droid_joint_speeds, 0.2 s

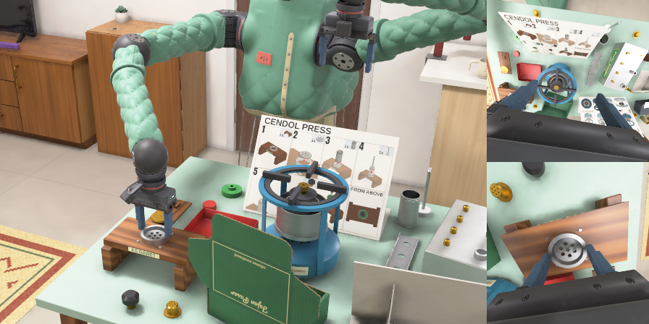R joints 97 6 -112 56 -72 76 -139, 982 66 117, -1 0 -100, 9 -100 0, 69. L joints 152 63 -127 111 120 -100 42, 618 415 516, 0 0 -100, 0 100 0, 110. Torso joints 625. Base. Camera 2047 895 992, -78 -42 -45, -48 88 1

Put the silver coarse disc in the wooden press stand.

[0.00, 0.00, 0.00, 0.00, 0.00, 0.00, 0.00, 0.38, 0.00, 0.00, 0.00, 0.00, 0.00, 0.00, 0.00, 0.00, 0.000, 0.000, 0.000, 0.00]
